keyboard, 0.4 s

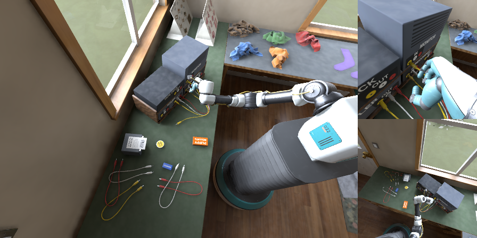R 112 877 718, -42 90 11, 29 1 96, 11, tips 17 29 106, 17 66 108, 7 43 74, -10 40 66, -21 40 59. Base. Camera 1054, 3 88 48, 100 -3 0

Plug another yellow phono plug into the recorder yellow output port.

> a17 f20 s43 q16 j2
